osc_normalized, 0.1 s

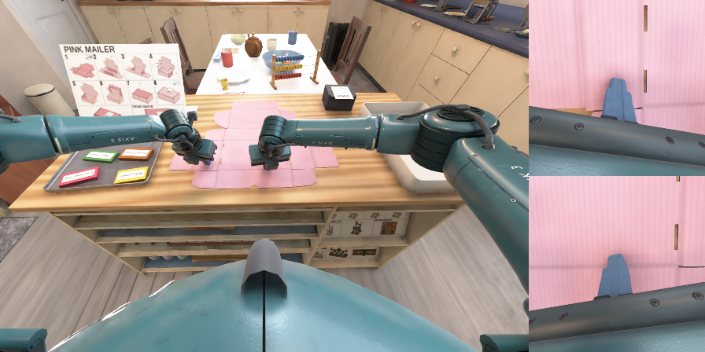R 564 -8 818, 41 8 -91, 20 -98 1, 0. L 585 191 818, 40 -8 -91, -21 -98 -1, 0. Base. Head 0 48. Camera 107 0 1273, 67 0 -74, 0 -100 0

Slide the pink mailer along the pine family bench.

[-0.114, -0.019, -0.001, 0.000, 0.000, 0.000, 0.99, -0.116, -0.018, 0.002, 0.000, 0.000, 0.000, 1.00, 0.000, 0.000, 0.000, 0.000, 0.000]
